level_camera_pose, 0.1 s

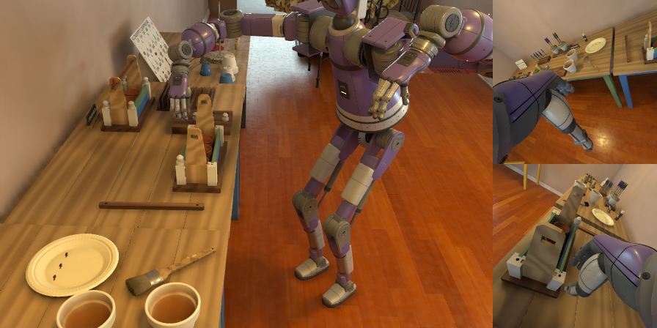R -209 723 1509, 12 99 -1, -15 0 -99, 38, tips 15 21 124, 21 73 125, 4 73 125, -13 74 122. L 356 471 1036, 0 100 0, 83 0 55, 96, tips 15 12 123, 21 -106 124, 4 -106 125, -13 -107 122. Base. Camera 1663, 1 53 85, 100 -1 0
R448681627512599499485500401038t500500500i500500500m500500500r500500500 L589618509500600500583500555096t500500500i500500500m500500500r500500500 B500500500

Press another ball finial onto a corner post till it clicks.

R450683641513599499489500401037
